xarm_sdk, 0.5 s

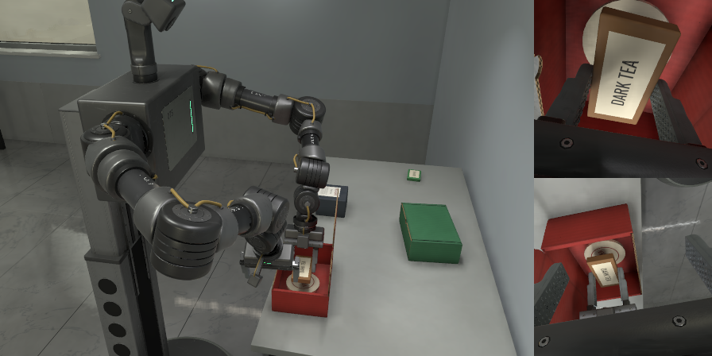R 413 -198 193, -3 41 -91, -100 -6 0, 110. L 467 -2 76, 0 -20 -98, 100 2 -1, 55. Base. Camera 594 -1092 935, -18 87 -46, 98 20 -2
right.set_servo_cartesian([412.5, -197.7, 193.0, 179.8, 24.0, -86.4])
right.set_gripper_position(850)
left.set_servo_cartesian([467.4, -1.6, 75.9, -179.6, 11.8, 91.1])
left.set_gripper_position(421)
base.move(0.0, 0.0, 0.0)

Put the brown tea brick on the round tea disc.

right.set_servo_cartesian([412.6, -197.1, 193.1, 179.8, 24.0, -86.4])
left.set_servo_cartesian([470.4, 0.3, 35.7, -180.1, 11.9, 90.9])
left.set_gripper_position(386)
base.move(-0.1, 0.0, 0.0)
